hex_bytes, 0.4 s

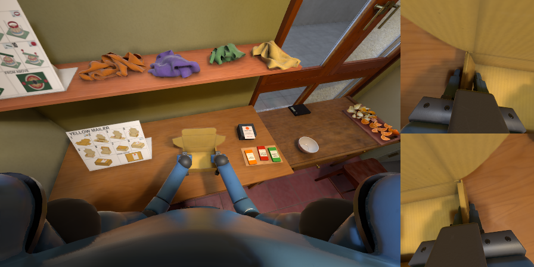R 111 887 405, -3 85 53, 100 0 6, 13. L -116 882 401, -14 83 54, 99 14 5, 35. Base. Head 0 56. Camera 914, 0 83 56, 100 0 0

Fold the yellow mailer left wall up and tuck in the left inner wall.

800800800800800800FFF8027C080983080480DC84800800800800800
